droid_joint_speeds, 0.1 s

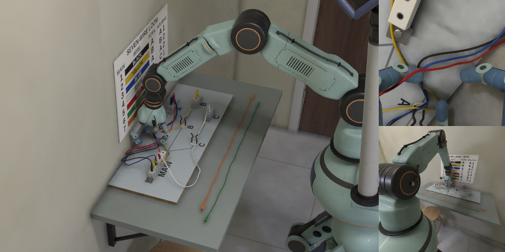R joints -6 49 75 -2 40 6, 620 65 35, 13 0 -99, 99 1 13, 52, tips 0 -34 135, 29 17 135, -29 17 135. Torso joints 274. Base. Camera -15 1445 1254, 26 -75 -61, -94 -35 2

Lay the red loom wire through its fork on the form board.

[0.00, 0.02, -0.11, 0.03, 0.24, -0.02, 0.64, 0.000, 0.000, 0.000, 0.000, 0.000, 0.000, 0.000, 0.000, 0.000, 0.000, 0.000, 0.000, 0.00]
